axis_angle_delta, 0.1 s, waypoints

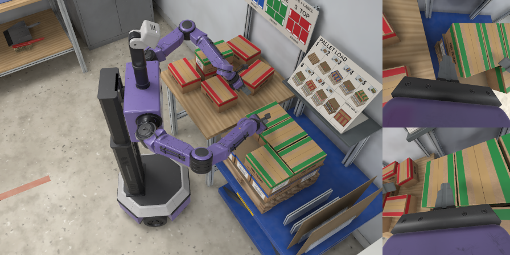R 657 -95 239, 62 54 -57, 51 -83 -23, 0. L 604 116 242, 65 -14 -75, 5 -97 23, 0. Base. Camera 213 -1191 1705, 3 60 -80, 100 -7 -2

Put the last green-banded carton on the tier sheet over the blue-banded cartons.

right position: -0.8 9.7 0.1; rotation: -0.47 -0.32 0.82 2.3
left position: 0.7 8.7 0.0; rotation: 0.79 0.61 0.01 0.3; gripper: 0.0
base: 0.0 0.0 0.0
